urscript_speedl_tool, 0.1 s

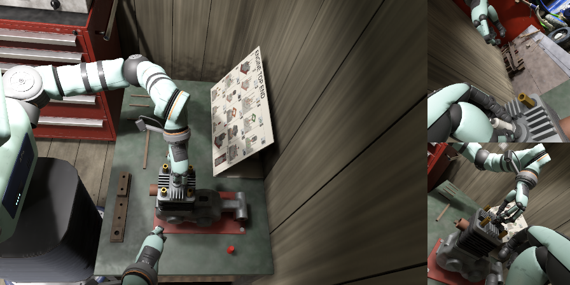R -40 715 146, 7 98 20, 34 -21 91, 14, tips 14 20 91, 14 58 92, 6 36 62. L -1 726 333, 0 100 1, -34 -1 94, 8, tips 12 -28 105, 21 -48 106, 5 -51 106. Base. Camera 1797, 11 85 52, 99 -13 0

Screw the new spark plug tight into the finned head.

speedl(in_tool([-0.005, 0.000, 0.003, 0.00, 0.00, 0.00]), a=5) # right
rq_move(211) # right
set_thumb([0.000, 0.000, 0.000]) # right
set_index([0.000, 0.000, 0.000]) # right
set_middle([0.000, 0.000, 0.000]) # right
speedl(in_tool([0.000, 0.000, 0.000, 0.00, 0.01, -2.21]), a=5) # left
rq_move(194) # left
set_thumb([0.000, 0.000, 0.000]) # left
set_index([0.001, -0.042, -0.005]) # left
set_middle([-0.002, -0.013, 0.003]) # left
set_base([0.000, 0.000, 0.00])
